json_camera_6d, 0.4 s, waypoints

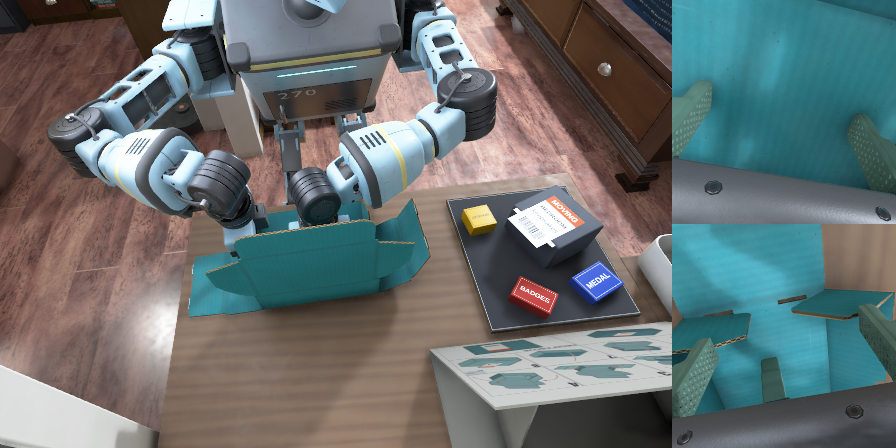R -157 40 759, 5 48 87, -20 -85 48, 107. L -21 80 809, 7 61 79, 99 -13 2, 103. Base. Camera 708, -7 -60 -80
{"right": {"position": [-0.157, 0.040, 0.759], "rotation": [-0.979, 0.199, -0.051, -0.199, -0.852, 0.484], "gripper": 0.107}, "left": {"position": [-0.021, 0.080, 0.809], "rotation": [-0.117, -0.785, 0.609, 0.991, -0.134, 0.018], "gripper": 0.103}, "base": [0.000, 0.000, 0.000]}

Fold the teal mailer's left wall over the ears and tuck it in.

{"right": {"position": [-0.151, 0.068, 0.761], "rotation": [-0.979, 0.193, -0.068, -0.195, -0.776, 0.600], "gripper": 0.069}, "left": {"position": [-0.019, 0.090, 0.823], "rotation": [-0.118, -0.791, 0.600, 0.990, -0.138, 0.013], "gripper": 0.104}, "base": [0.000, 0.000, 0.000]}
